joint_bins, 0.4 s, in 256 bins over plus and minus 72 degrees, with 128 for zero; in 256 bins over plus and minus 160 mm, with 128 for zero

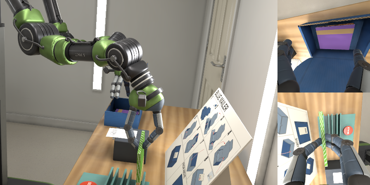R joints 30 39 58 11 -57 143, 686 -579 163, 0 -25 -97, -100 0 0, 3, tips 0 -11 145, 12 9 147, -12 9 147. L joints -30 18 86 -31 -104 -76, 552 -16 114, 11 -23 -97, 23 95 -20, 126, tips 0 88 138, 12 -86 139, -12 -86 139. Torso joints 697. Base. Camera 722 -1307 503, -7 96 -27, 99 10 9

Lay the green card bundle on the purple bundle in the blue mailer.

126 110 169 150 100 117 0 128 128 128 128 128 128 128 128 128 139 123 143 167 149 91 255 128 128 128 128 128 128 128 128 128 128 128 128 128
